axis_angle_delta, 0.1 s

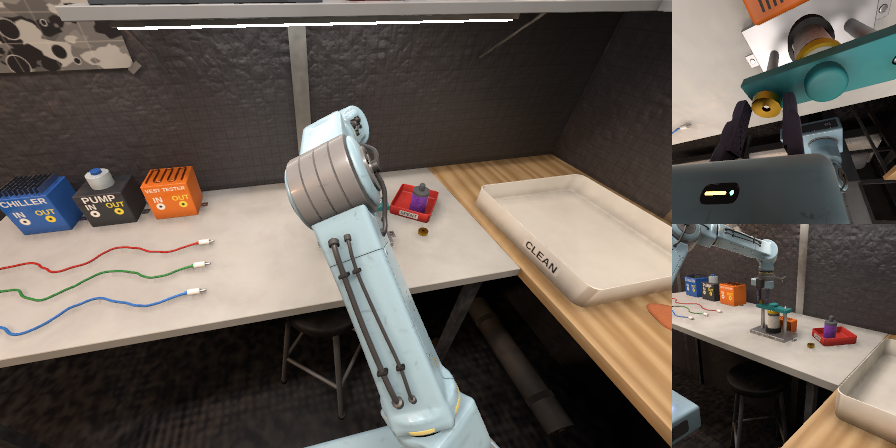R 628 11 986, 0 1 -100, -15 -99 -1, 38. Base. Head -12 40. Camera 23 166 1426, 75 -16 -64, -21 -98 0

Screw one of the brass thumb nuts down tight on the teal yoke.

position: 1.0 0.1 0.0; rotation: 0.00 -0.02 1.00 28.8
